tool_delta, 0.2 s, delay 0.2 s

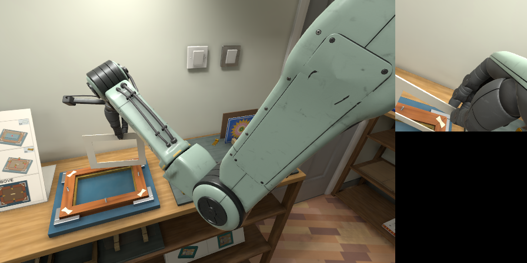R -230 384 600, -4 100 7, -12 -7 99, 0, tips 20 47 148, 31 64 150, 8 66 149, -14 51 67. Base. Camera 588, 3 52 85, 100 -5 0

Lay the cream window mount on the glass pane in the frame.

R547484511500501502500t501507498i499496499m499497499r500499501 B500500500
